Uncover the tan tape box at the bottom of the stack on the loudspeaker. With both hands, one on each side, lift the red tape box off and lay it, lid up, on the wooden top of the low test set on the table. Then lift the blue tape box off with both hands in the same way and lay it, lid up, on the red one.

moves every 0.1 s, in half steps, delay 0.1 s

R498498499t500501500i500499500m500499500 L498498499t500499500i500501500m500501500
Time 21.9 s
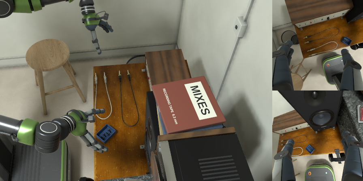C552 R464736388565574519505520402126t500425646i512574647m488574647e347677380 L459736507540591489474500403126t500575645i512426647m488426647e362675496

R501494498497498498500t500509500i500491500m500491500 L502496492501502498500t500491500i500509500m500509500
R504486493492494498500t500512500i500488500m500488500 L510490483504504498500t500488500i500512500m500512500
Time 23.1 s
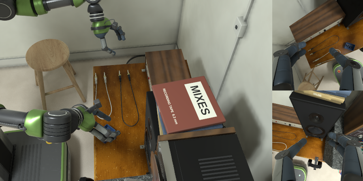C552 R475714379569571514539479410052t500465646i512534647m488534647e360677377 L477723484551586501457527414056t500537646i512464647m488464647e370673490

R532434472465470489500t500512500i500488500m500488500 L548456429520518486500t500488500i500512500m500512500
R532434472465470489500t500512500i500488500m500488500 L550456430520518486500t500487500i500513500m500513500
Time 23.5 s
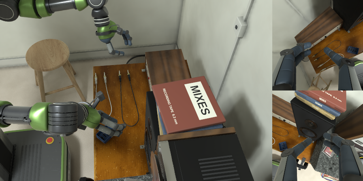C552 R480705375571569513550462422027t500478646i512522647m488522647e366676375 L485717474557582505452538421030t500524646i512477647m488477647e374672488

R536440474465470489500t500503500i500498500m500498500 L547458428521518484500t500495500i500505500m500505500
R537442475466470487500t500513496i500490498m500490498 L548456429521518484500t500490497i500507498m500507498
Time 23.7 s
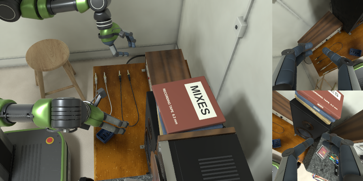C552 R484699372573567512556451433015t500485643i512517645m488517645e372675374 L490713467562578507449547428020t500518644i512481646m488481646e379670484

R541446477466470487500t500497503i500501502m500501502 L547456428520518486500t500482492i500514495m500514495
R544448479466470487500t500505499i500495499m500495499 L548454429522518485500t500497499i500503499m500503499
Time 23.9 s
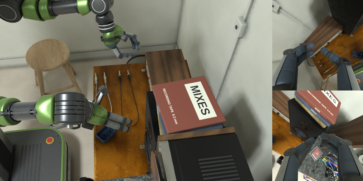C552 R486695370574566512559445441010t500488643i512515645m488515645e374675373 L493710463564576508448551432013t500514644i512484645m488484645e380669483

R550452481466472487500t500494503i500503502m500503502 L547454428522518485500t500494498i500506499m500506499
R555456481466472487500i500502501m500502501 L547454428522518485500t500511505i500493503m500493503
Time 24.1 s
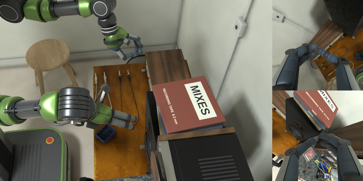C552 R490691368575565512561438451010t500487644i512514645m488514645e379674372 L497707457568573510447557438002t500508641i512489644m488489644e384667480

R562460485464472486500 L548454426521518484500i500494503m500494503
R568466486464470486500 L549452427521518484500
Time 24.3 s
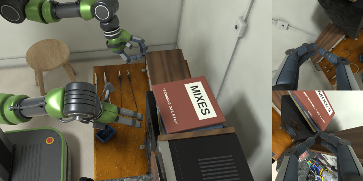C552 R495688367577563512562431462016t500483645i512516646m488516646e383673372 L502703451571570511446563444008t500512643i512487645m488487645e387665477

R575472486465470484500 L548452426521518484500
R584480486465472484500 L547454428522518485500
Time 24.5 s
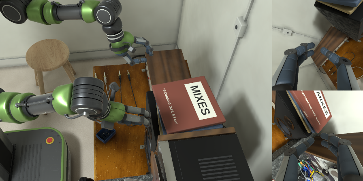C552 R501685366578561512562426475017t500482646i512517646m488517646e388671371 L506699445575566511447569451016t500517645i512484647m488484647e391663474

R593488487465472484500 L547456428522518485500
R599494488465472484500 L546456429522516485500
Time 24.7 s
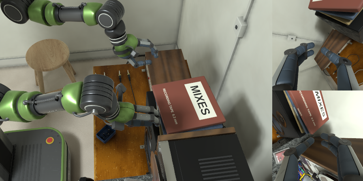C552 R508684364580559513560421487017t500482646i512517646m488517646e393669370 L510696439578562511447574458017t500517645i512483647m488483647e394660470

R602500492465474484500 L542456432520516486500
R603506493468474484500 L540458435520516486500
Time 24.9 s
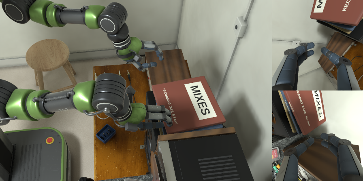C552 R517684363581556514557418500017t500482646i512517646m488517646e399666370 L514692433581558511448578465017t500517645i512483647m488483647e397656466

R592510498472478484500 L532464445516514488500
R574512499478482487500 L525470457512512491500
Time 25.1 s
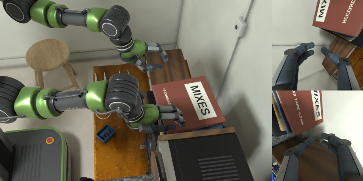C552 R526684363583554515553416511017t500482646i512517646m488517646e405663370 L518689428583555511450582472017t500517645i512483647m488483647e400653463

R548508500484490491500 L514480471508508493500
R525504501 L506488485505504496500
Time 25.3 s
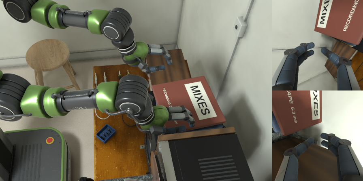C552 R533686362584552516549415520017t500482646i512517646m488517646e410659370 L521687423585552510451584477017t500517645i512483647m488483647e403649459

hold
R501498503
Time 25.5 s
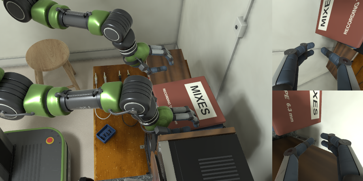C552 R534686362584551516548415521017t500482646i512517646m488517646e411659370 L521686422585551510452585478017t500517645i512483647m488483647e403649459

hold
hold
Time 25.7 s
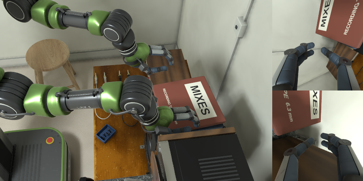C552 R534686362584551516548415521017t500482646i512517646m488517646e411659370 L521686422585551510452585478017t500517645i512483647m488483647e403648458

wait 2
R495496504 L495496504
L494496506
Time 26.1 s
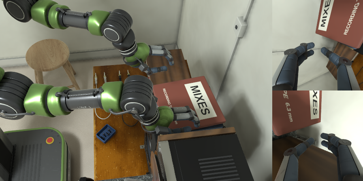C552 R534686362584551516548415521017t500482646i512517646m488517646e411659370 L521686422585551510452585478017t500517645i512483647m488483647e403648458

hold
hold
